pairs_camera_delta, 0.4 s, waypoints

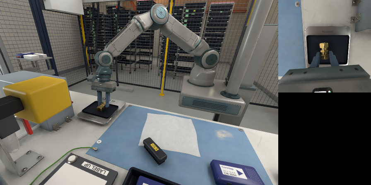R -181 59 649, -8 96 27, -96 -14 24, 30. Camera 379, 2 -91 -42

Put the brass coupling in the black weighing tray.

position x=-1 y=+6 z=+3 grip=+18
